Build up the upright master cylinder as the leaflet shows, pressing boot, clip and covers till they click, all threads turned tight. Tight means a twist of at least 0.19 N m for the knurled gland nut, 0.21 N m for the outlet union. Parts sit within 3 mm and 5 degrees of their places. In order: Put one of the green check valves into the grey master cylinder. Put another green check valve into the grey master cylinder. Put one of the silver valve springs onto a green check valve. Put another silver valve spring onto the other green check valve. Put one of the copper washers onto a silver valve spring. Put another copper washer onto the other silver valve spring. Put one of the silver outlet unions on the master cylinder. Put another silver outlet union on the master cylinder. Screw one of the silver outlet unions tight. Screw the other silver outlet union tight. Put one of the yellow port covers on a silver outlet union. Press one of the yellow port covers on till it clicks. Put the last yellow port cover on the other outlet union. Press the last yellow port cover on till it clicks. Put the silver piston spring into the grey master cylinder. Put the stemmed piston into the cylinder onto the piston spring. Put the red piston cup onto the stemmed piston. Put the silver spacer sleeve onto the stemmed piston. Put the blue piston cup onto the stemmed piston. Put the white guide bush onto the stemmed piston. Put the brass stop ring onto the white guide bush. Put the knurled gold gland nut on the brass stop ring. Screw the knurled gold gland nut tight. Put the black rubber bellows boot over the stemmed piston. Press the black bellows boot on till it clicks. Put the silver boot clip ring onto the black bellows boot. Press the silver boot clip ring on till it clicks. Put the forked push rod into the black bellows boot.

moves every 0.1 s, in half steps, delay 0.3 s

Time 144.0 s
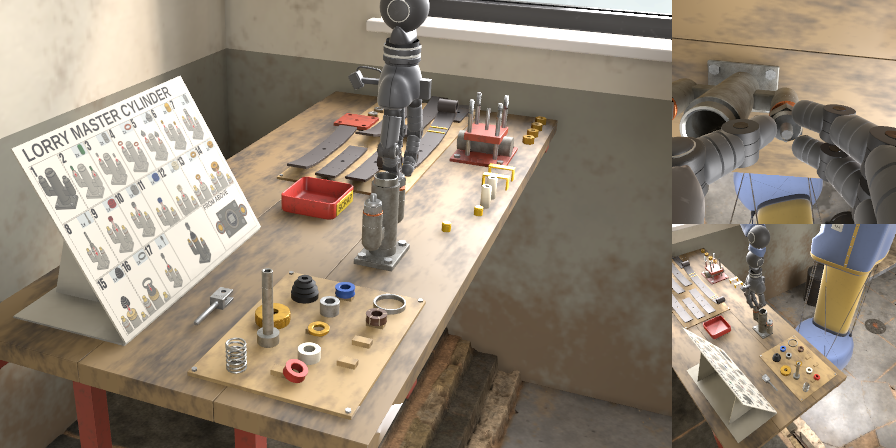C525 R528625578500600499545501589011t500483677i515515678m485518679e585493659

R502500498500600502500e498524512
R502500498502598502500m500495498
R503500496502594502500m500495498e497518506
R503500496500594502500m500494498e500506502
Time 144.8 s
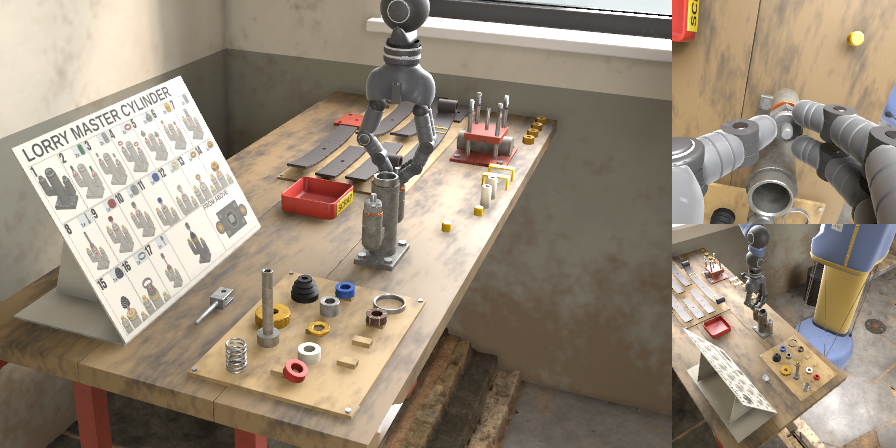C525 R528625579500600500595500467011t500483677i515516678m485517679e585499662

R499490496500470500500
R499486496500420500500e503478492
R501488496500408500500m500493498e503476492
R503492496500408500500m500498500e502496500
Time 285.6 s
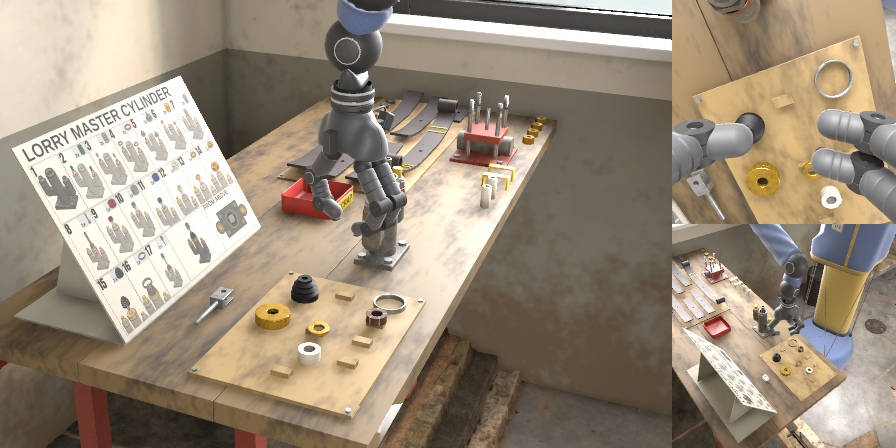C525 R507629525501600500567500426042t500467659i515532660m485531660e557506616

R467526404499528504500
R467526405499528504500
R468526408500526502500
R472530423500522502500
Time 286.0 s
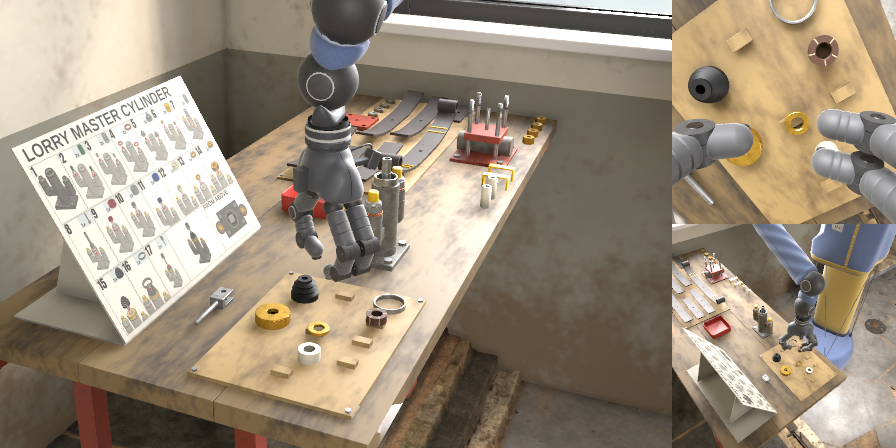C525 R499635504501600500551500414042t500467659i515532660m485531660e551514595

R480532438500520502500e496538426
R488536462500514502500
R495534483500506502500
R499522494
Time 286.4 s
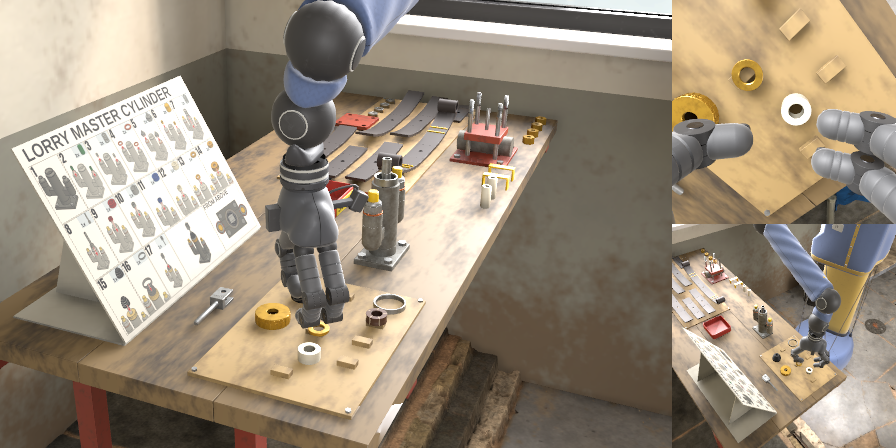C525 R492642486501600500534500406042t500467659i515532660m485531660e548523575

hold
R502496500500500502500
hold
R504500501
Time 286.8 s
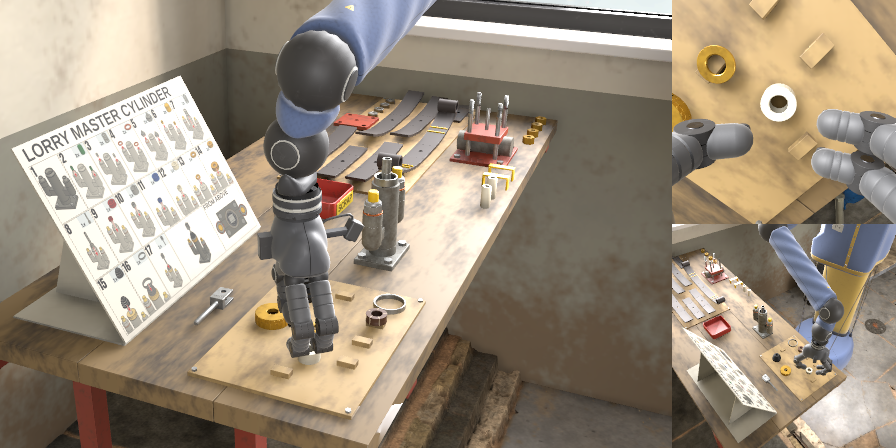C525 R490648482501600500529500404042t500467659i515532660m485531660e547528568

R514518504
R521536509
R518540511
R511532506
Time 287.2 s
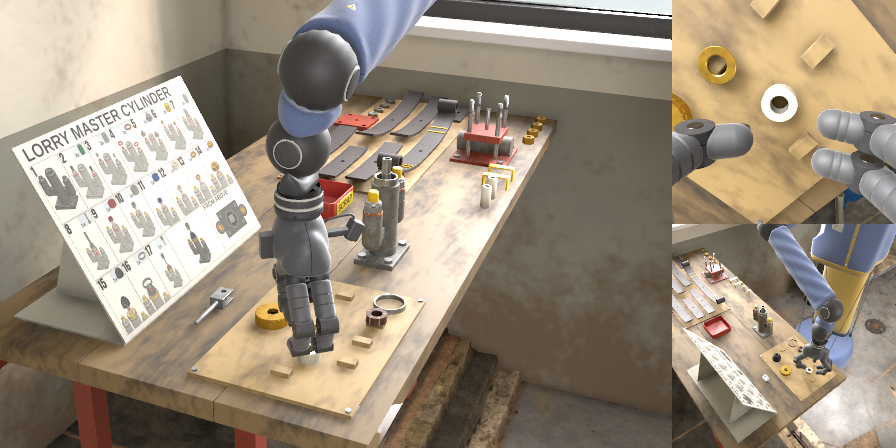C525 R491649483500600500529500404042t500467659i515532660m485531660e547528569

R506518501
hold
hold
hold
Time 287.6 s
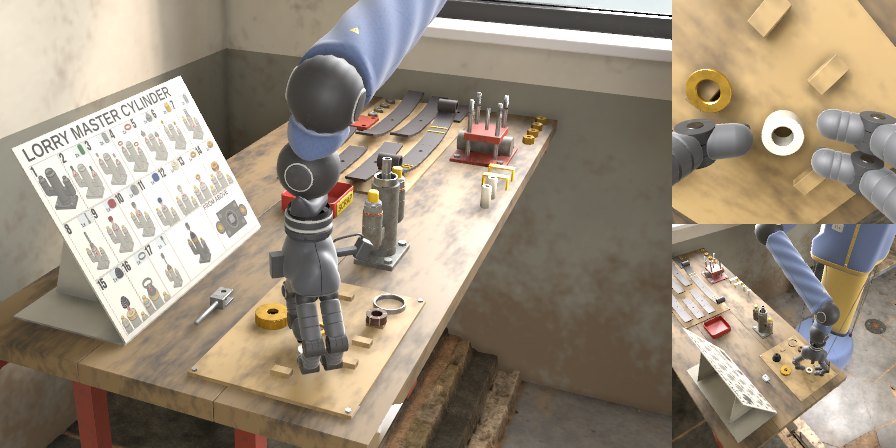C525 R494657485500600500529500404042t500467659i515532660m485531660e547533572

Rt500506500i500495500m500495500
hold
Ri500495500m500495500
Rt500503500i500495500m500495500
Ri500495500m500495500
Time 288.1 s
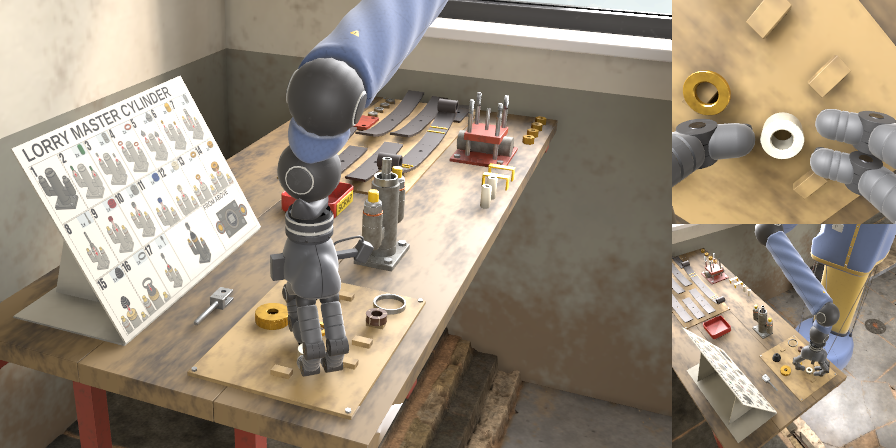C525 R494657485500600500529500404037t500470659i515530660m485529660e547533572

Rt500502500i500495500m500495500
Rt500503500i500495500m500495500
Rt500504500i500495500m500495501
Rt500504500i500495500m500495501
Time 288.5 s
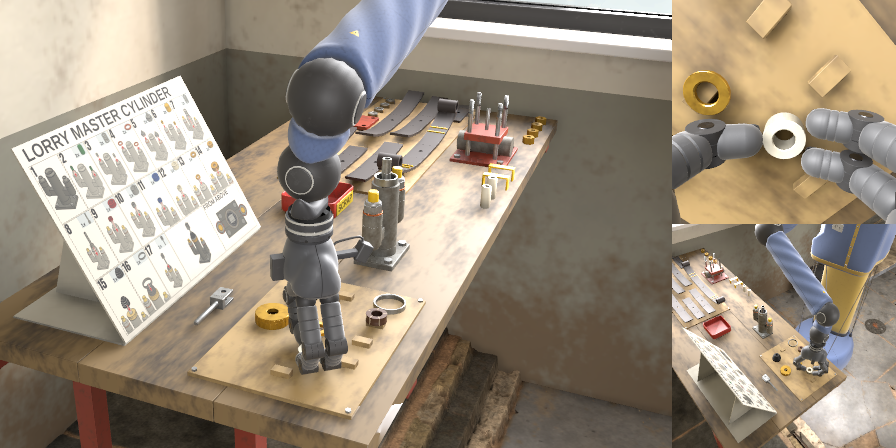C525 R494657485500600500529500404027t500474659i515523660m485523660e547533572

Rt500500499i500499499m500500499
Rt500502498i500498498m500499498
hold
Rt500504498i500497499m500497499
hold
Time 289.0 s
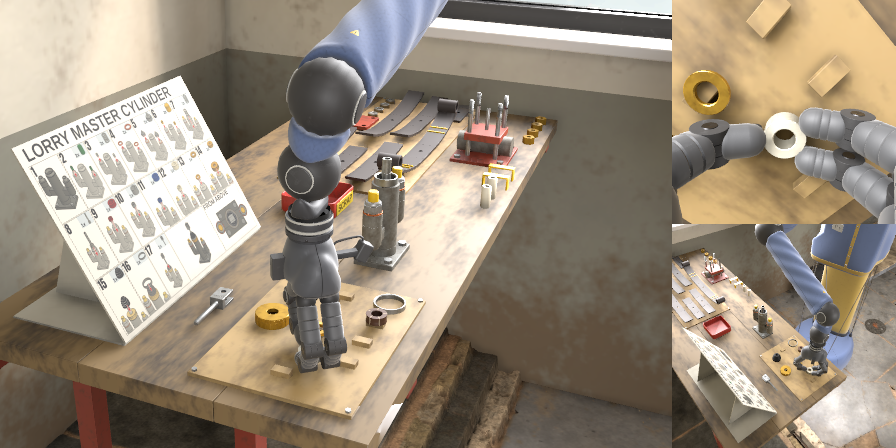C525 R494657485500600500529500404021t500476660i515519661m485519661e547533572

Rt500503499
hold
hold
R502474500500498500500
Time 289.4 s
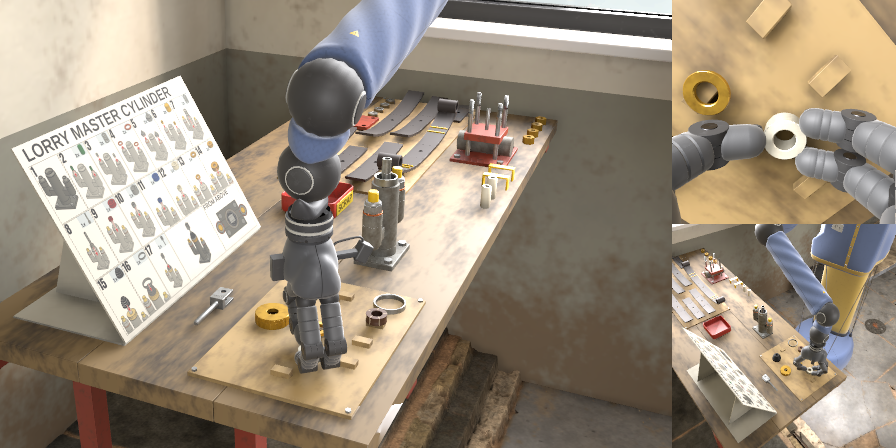C525 R494657485500600500529500404021t500476658i515520660m485520660e547534572

R503452507500492500500
R512436528500484500500e505448531
R520434550500478500500e506444550
R527438571500474500500
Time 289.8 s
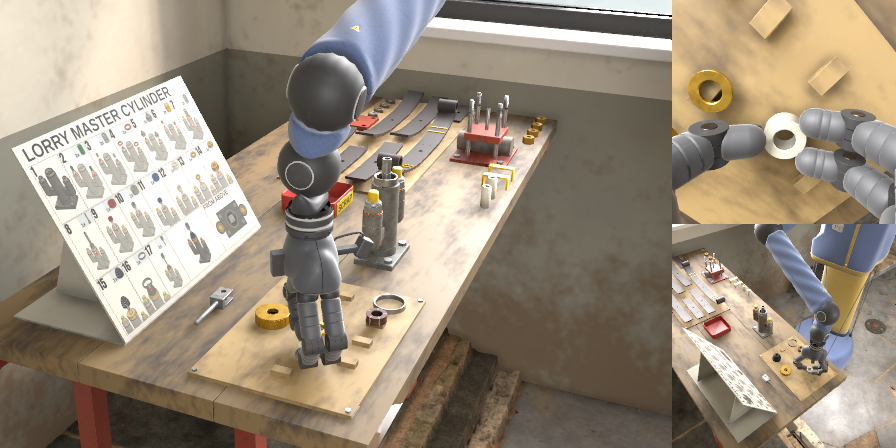C525 R494654485500600500531500405021t500476658i515519660m485519660e547533572

R533450584500472498500
R534456591500472498500
R534456591500472498500e520458588
R534456591500470498500e525456585
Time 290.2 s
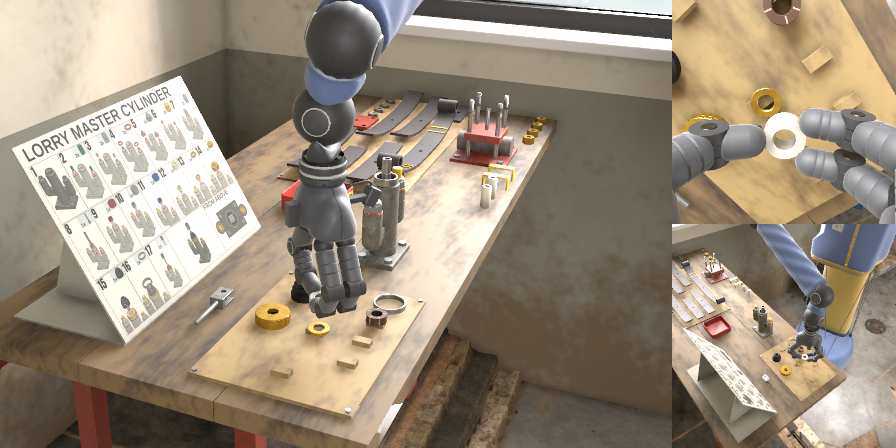C525 R499640500500600500548500413021t500476658i515519660m485519660e549518589

R534456591502470498500e527458581
R536456593502472498500e531462584
R536456591500472498500e535464585
R534456591500472498500e538466581
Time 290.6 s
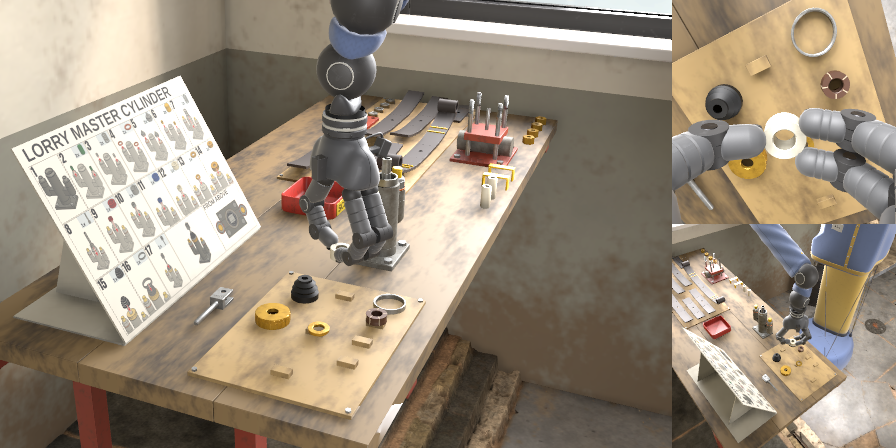C525 R505632517499600499564500423021t500476658i515519660m485519660e553511604

R534458591502472498500e540466577
R532458588502472498500e542468576
R533458586500472498500e546472576
R530460578500476498500e544476568
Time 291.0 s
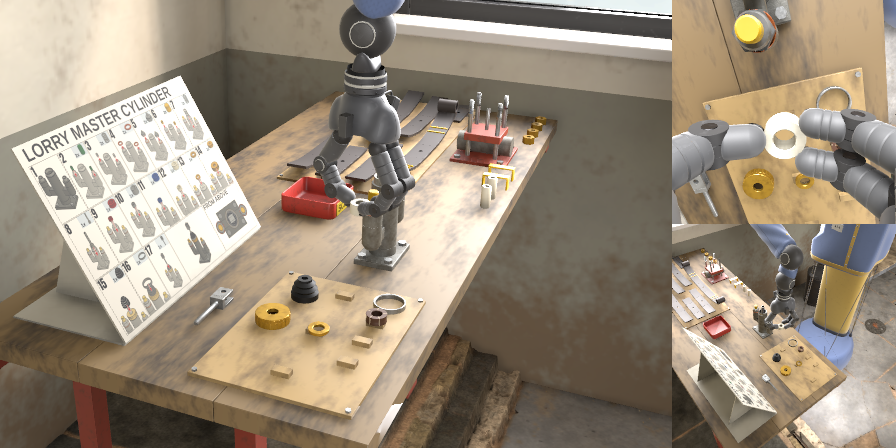C525 R513624537499600500579500438021t500476658i515519660m485519660e561502624

R528466567502480498500e539480557
R522472552502486498500e530486541
R516480537500492498500e523494532
R507486519
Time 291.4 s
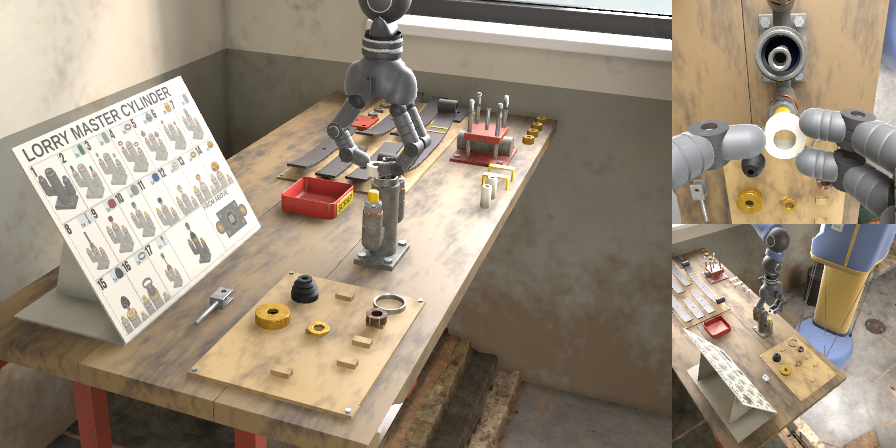C525 R519615554499600499589500455021t500476658i515519660m485519660e572495641

hold
R502498498502500498500
hold
hold
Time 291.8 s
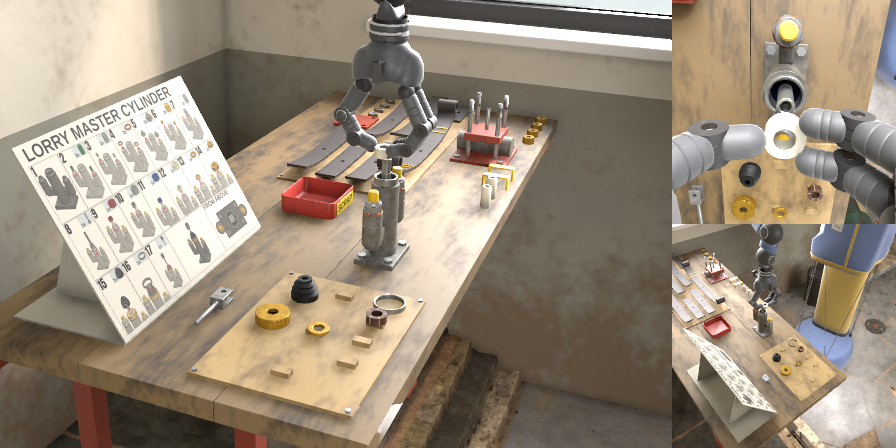C525 R522612562500600499591500460021t500476658i515519660m485519660e577492648

R504496503
R505498507
R507498509
R507498507
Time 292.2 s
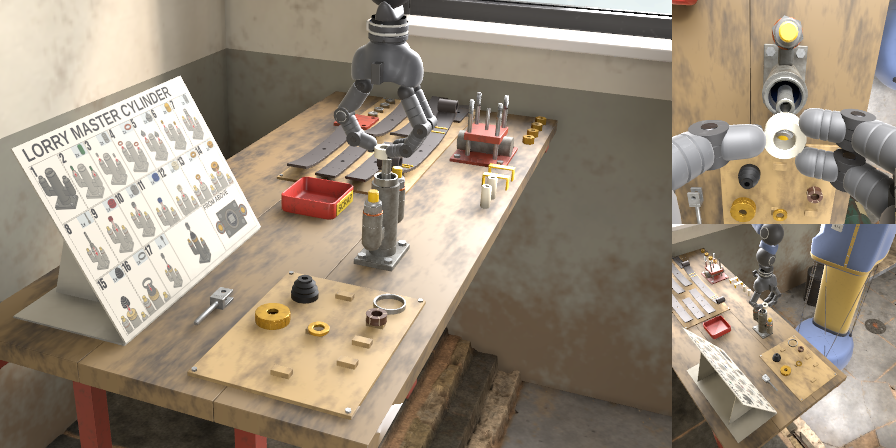C525 R522612562501600500591500460021t500476658i515519660m485519660e577492647

R507498507
R507500507
R505500505
R506502503
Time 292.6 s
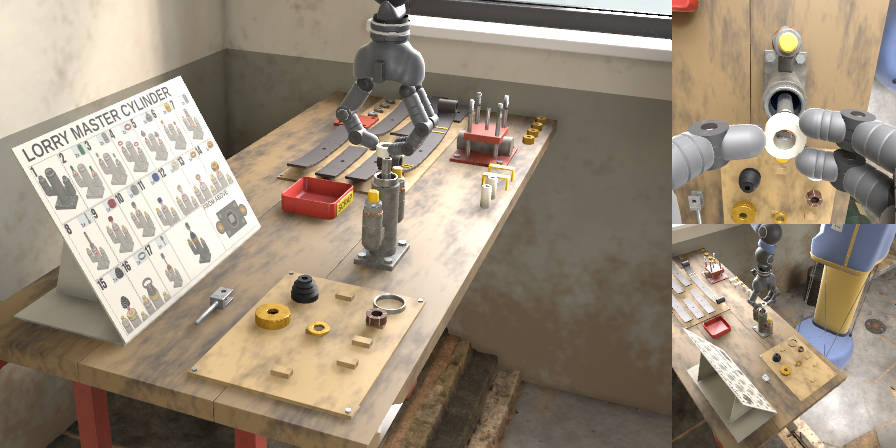C525 R523613564500600500591500459021t500476658i515519660m485519660e578492649

R504504501
R502504500
R502502498
R502502498
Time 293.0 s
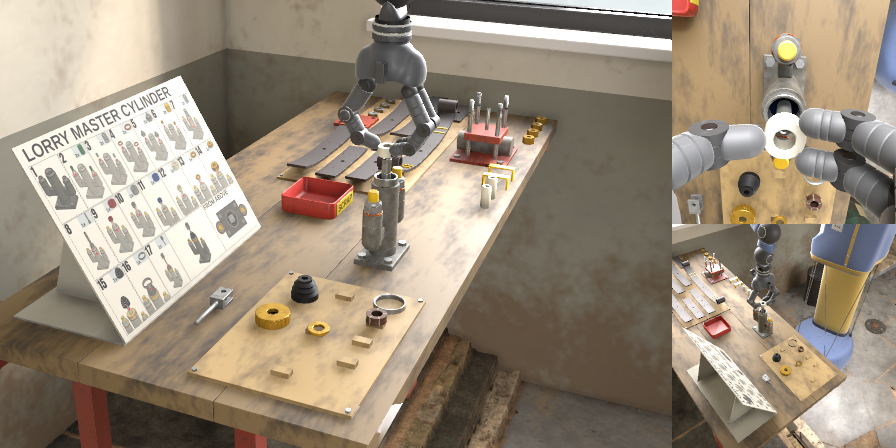C525 R523613565500600500591500460021t500476658i515519660m485519660e579492651

R503502496
R502504498
R502504498
R502506498
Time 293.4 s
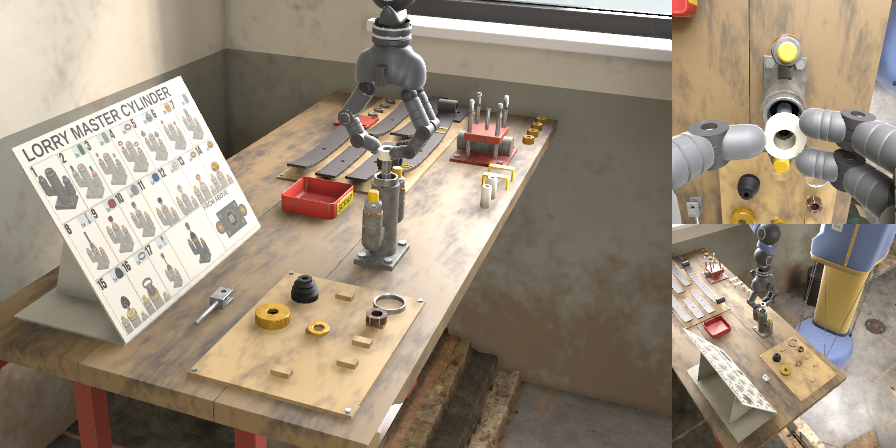C525 R523615566501600500591500460021t500476658i515519660m485519660e579493651

R502508498
R503508496t500502500m500496498
R503508496
R502508498
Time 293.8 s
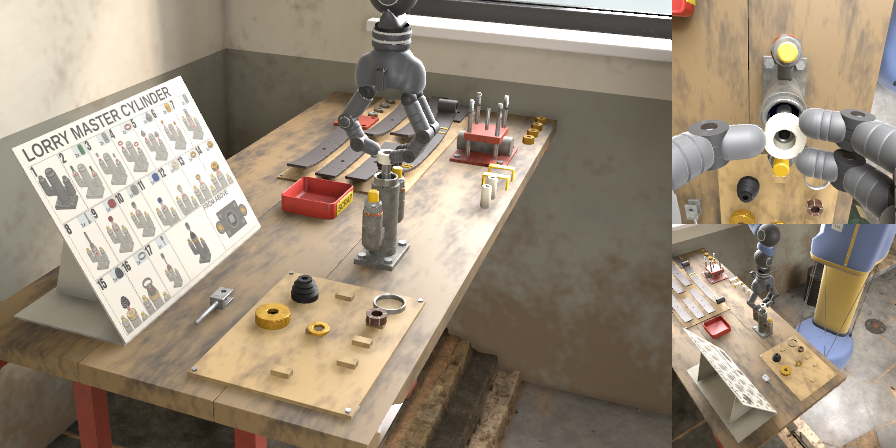C525 R523616565501600500591500459021t500476658i515519660m485519660e578494651

R502508498
R502508498
R502508498
R502508498
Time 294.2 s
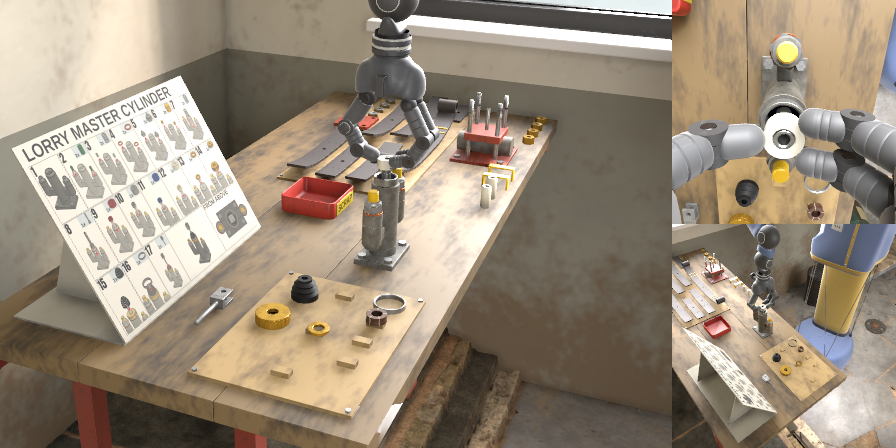C525 R523619565501600500591500459021t500475659i515519660m485519660e578496651

R503508496
R503508496
R500508498
R500508498e498504500
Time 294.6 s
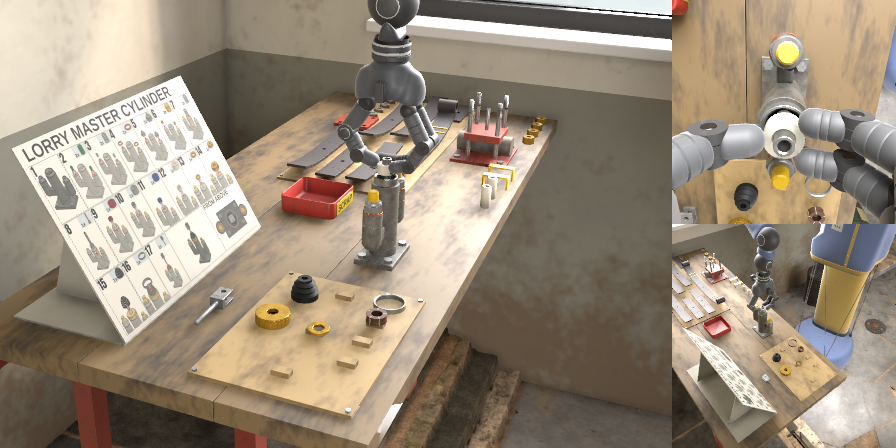C525 R523621565501600500591500459021t500475659i515519660m485519660e577497651

hold
hold
hold
hold
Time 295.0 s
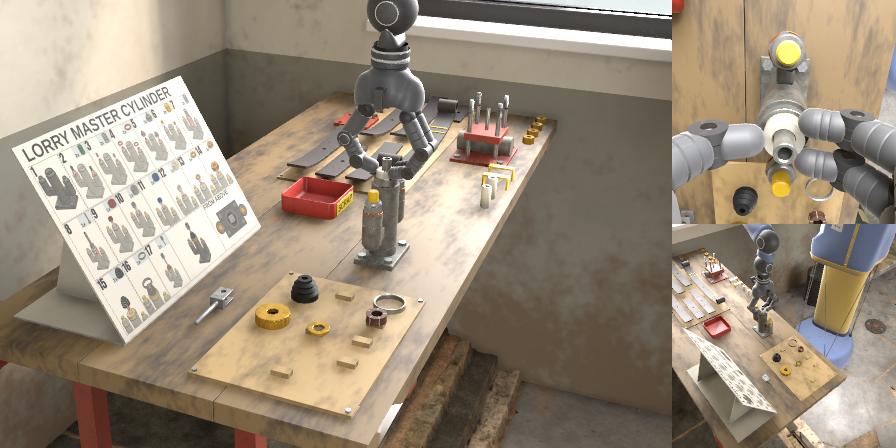C525 R523623565501600500591499459021t500475659i515519660m485519660e576498650

Ri500498499m500498499
Rt500501500i500499500m500499500
Rt500499500i500501500m500501500
Rt500498500i500502500m500502500
Rt500496500i500504500m500504500
Rt500496500i500504500m500504500
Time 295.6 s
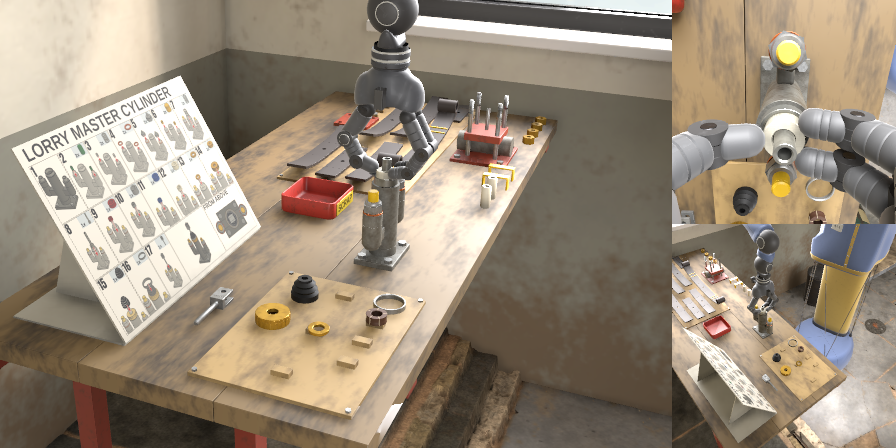C525 R523623565501600500591500459022t500475659i515519660m485519660e576498650

Rt500499500i500505500m500504500
Rt500501499m500503500
hold
hold
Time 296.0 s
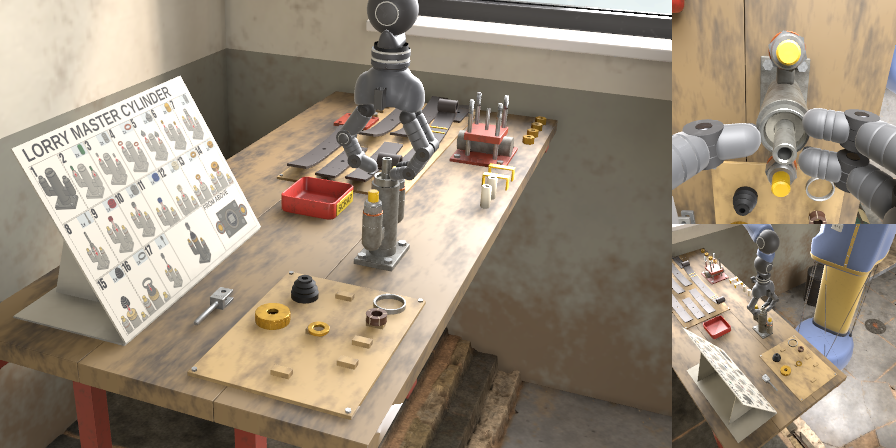C525 R523623565501600500591500459029t500471659i515523660m485523660e576498650

hold
hold
R500470490500504502500t500497500i500504500m500504500
R494450475500510502500
R480468446500516500500
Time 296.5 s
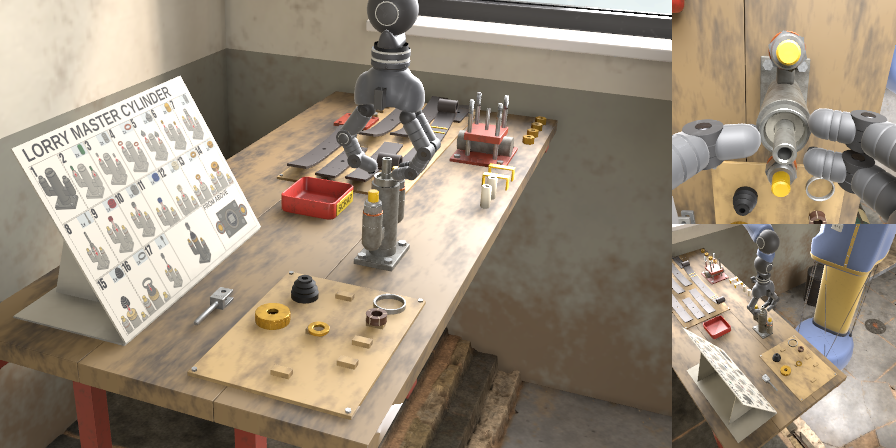C525 R523623565500600500591500459031t500472659i515526661m485525660e576498650

R470508420500520498500e453512430
R462534409502522500500
R464540411502522502500
R467542414500522502500
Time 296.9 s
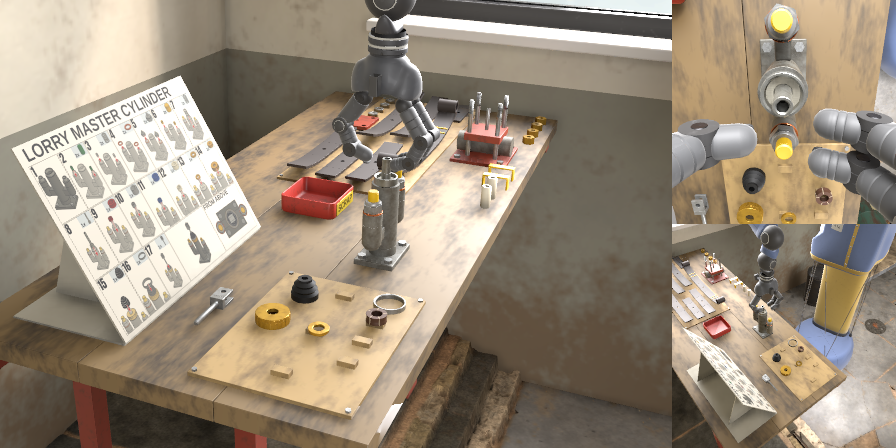C525 R520617558500600500588500452037t500469659i515530661m485529660e575495647

R468540412498522502500
R466540411500520502500e457540418
R466542411500520502500e459540412
R466542411500522502500e463544413
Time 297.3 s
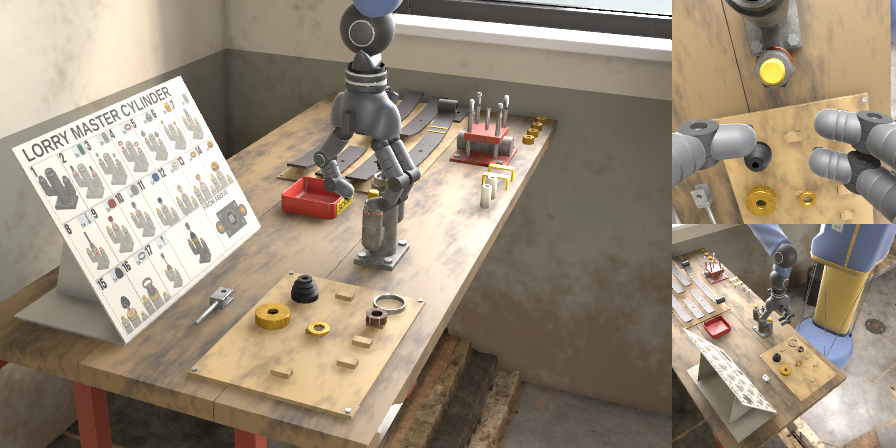C525 R512627539501600501578500438038t500469659i515530661m485529660e563502629

R468542412500522502500e467548414
R467540414500522502500
R467538418499520504500
R471534428499518504500
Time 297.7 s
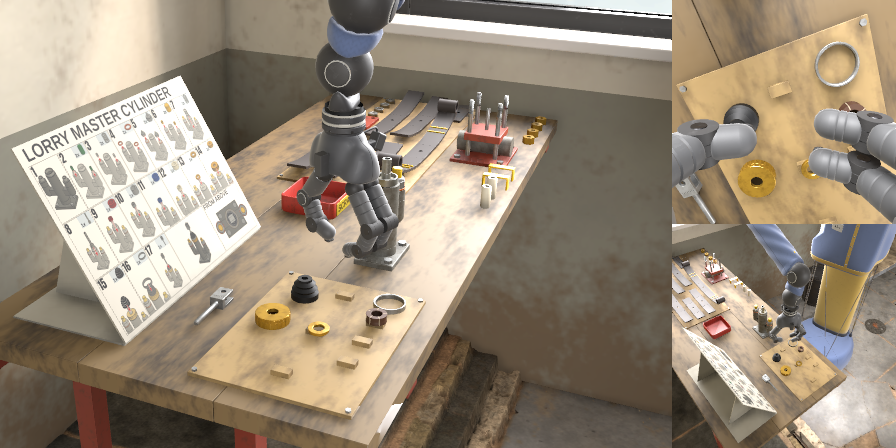C525 R504636520501600500568499426038t500469659i515530661m485529660e555510610

R478528438500516502500
R482522450500510502500
R486516461500506502500
R493508479
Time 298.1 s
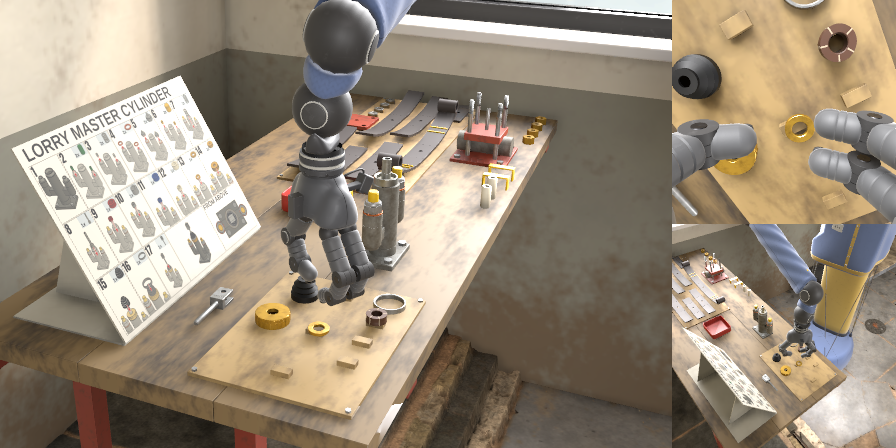C525 R497644504501600500556500417038t500469659i515530661m485529660e549519592

R499500492
hold
hold
R512518504
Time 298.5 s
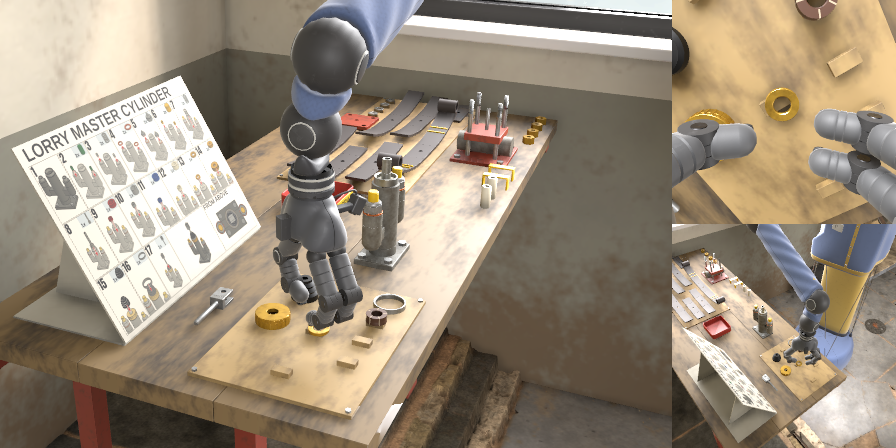C525 R494648497501600501553500415038t500469659i515530661m485529660e548524584

R519538509e497524508
R516544511e497528508
R509534506e497524504
R504518501
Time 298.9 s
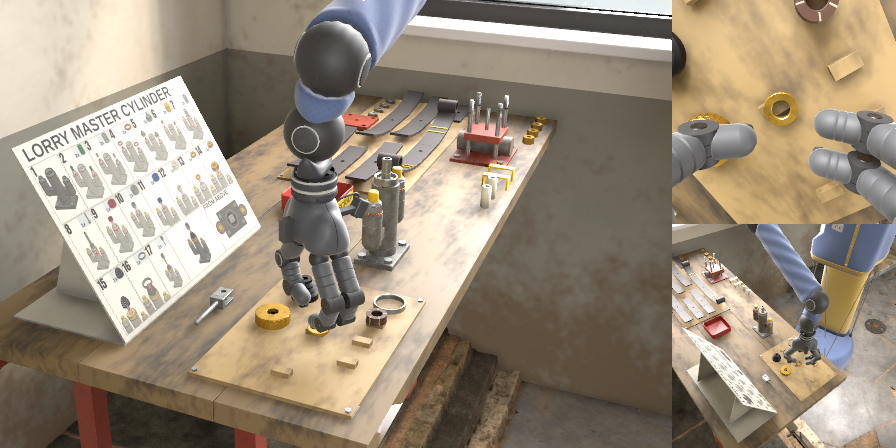C525 R496650498500600500553500415038t500469659i515530661m485529660e548525584

R502502498
hold
R502498498
Rt500506500i500495500m500496500
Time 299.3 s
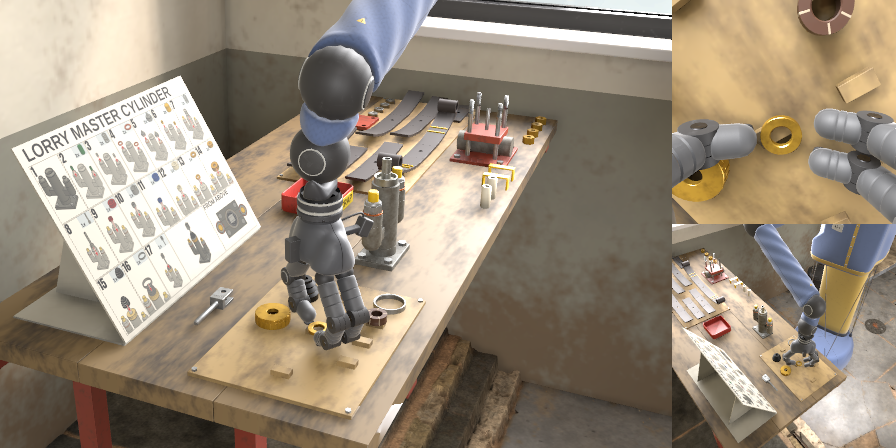C525 R497656499500600500553500415038t500469659i515530661m485529660e547528585

Rt500507500m500495500
Ri500494500m500495500
Ri500494500m500495500
Ri500494500m500495500
Rt500502500i500494500m500495500
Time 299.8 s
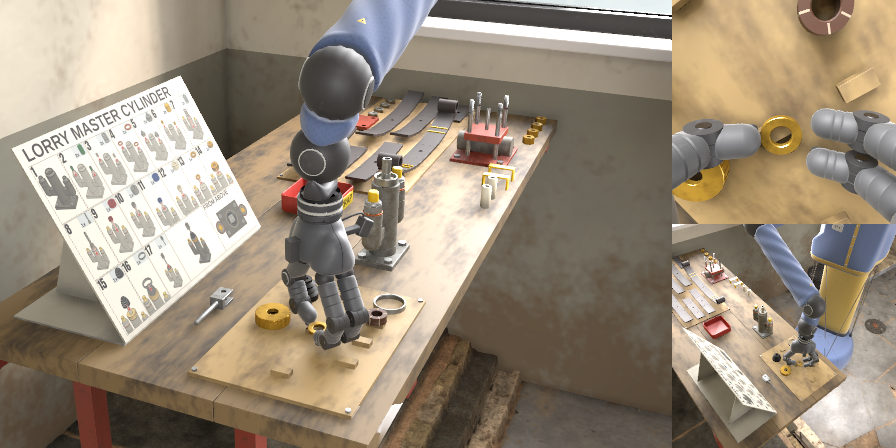C525 R497657499500600500553500415030t500474659i515527661m485526660e547529585

Rt500503500i500494500m500495500
Rt500503500i500499500m500495500
Rt500498500m500495500
Rm500495500
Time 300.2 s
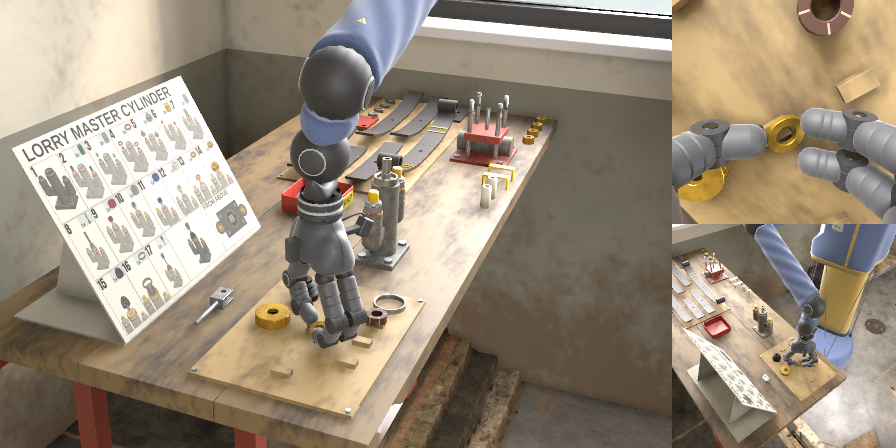C525 R497656499500600500553500415021t500477659i515520661m485521660e547529585

Rm500495500
Ri500501500m500495500
Rm500495500
Rm500495500
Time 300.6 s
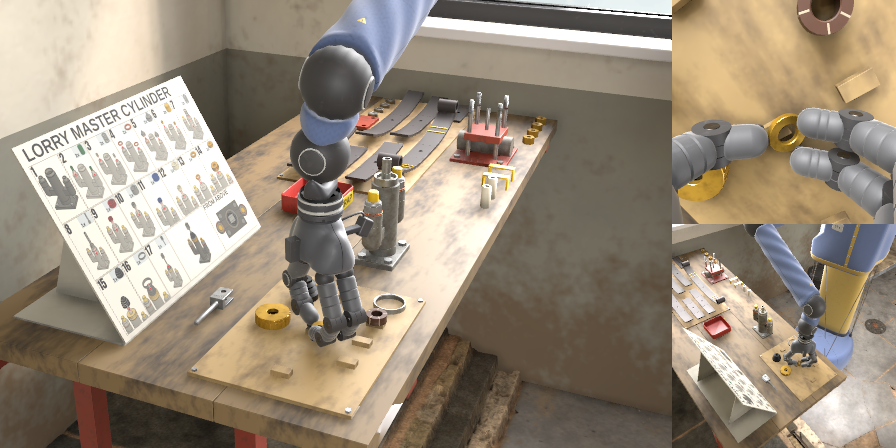C525 R497656499500600500553500415017t500477659i515518660m485515660e547528585

Rt500504499i500498499m500499499
Rt500506499i500497499m500499499
hold
Rt500504499i500497499m500498499
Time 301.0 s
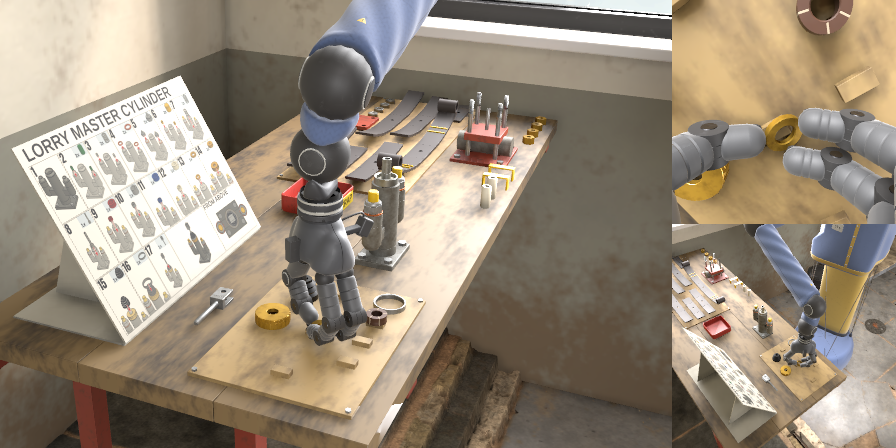C525 R497656499500600500553500415016t500476659i515519660m485510660e547528585

Ri500496499
Rt500504498
hold
hold
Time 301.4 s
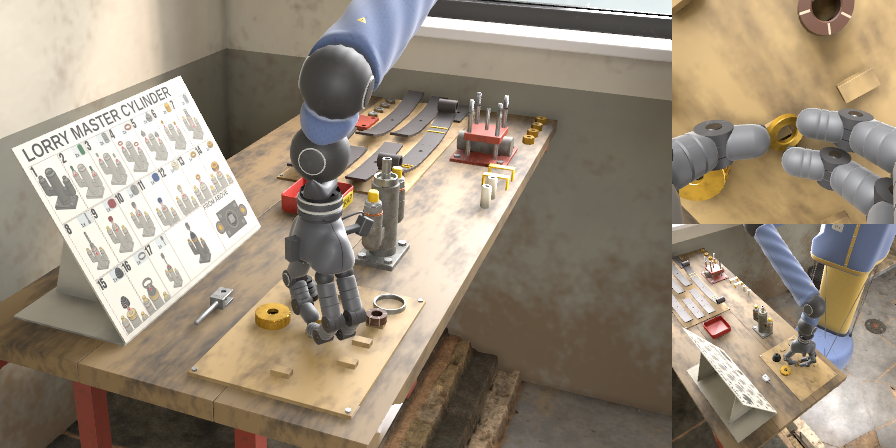C525 R497656499500600500553500415012t500479659i515518660m485510659e547528586

R502498498t500502500i500499500m500499500
Rt500499500i500501500m500499500
Rt500498500i500502500m500502500
Rt500497500i500504500m500503500
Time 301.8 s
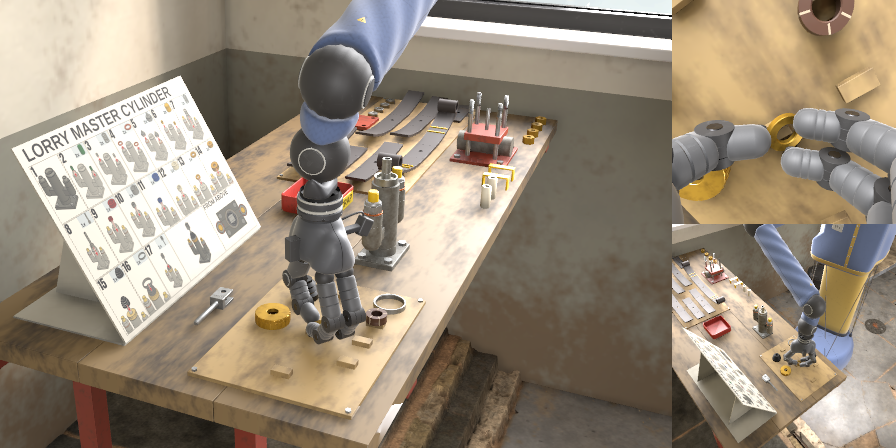C525 R497656499500600500553500415010t500479658i515516659m485509659e547528586

Rt500496500i500505500m500505500
Rt500493500i500508501m500513501
Rt500491501i500510501m500517501
Rt500495500
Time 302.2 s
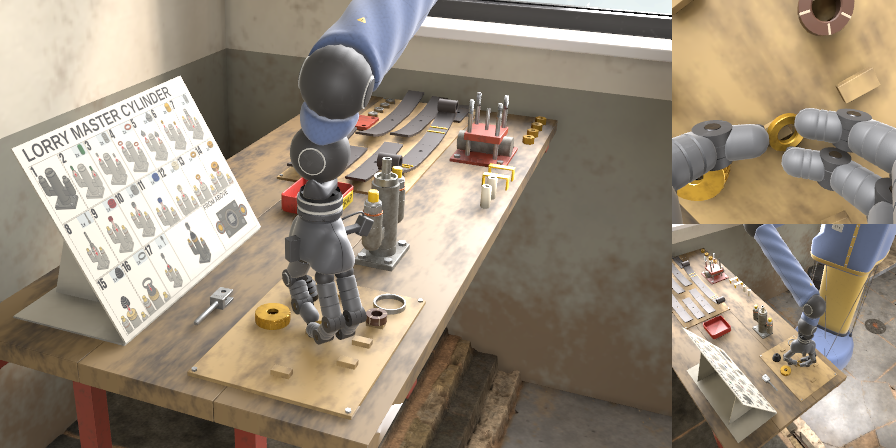C525 R497656499500600500553500415014t500477659i515517659m485510659e547528586

Ri500505500m500508500
R502494498
R500478498
R499462496
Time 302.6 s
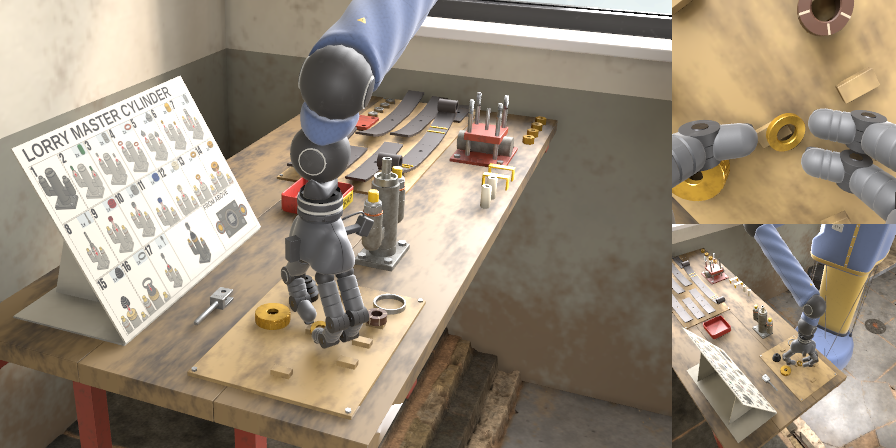C525 R497656499500600500553500415035t500469659i515527660m485526660e547528586

R491456491
R486462488
R489476490
hold
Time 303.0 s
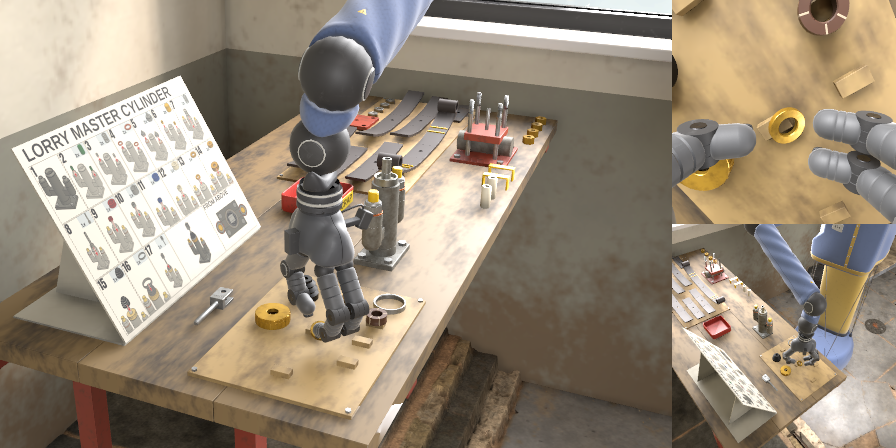C525 R497652499500600500553500415037t500469659i515529660m485529660e548526586

hold
hold
R505498495506472503500
R509498491512446504500e504470452
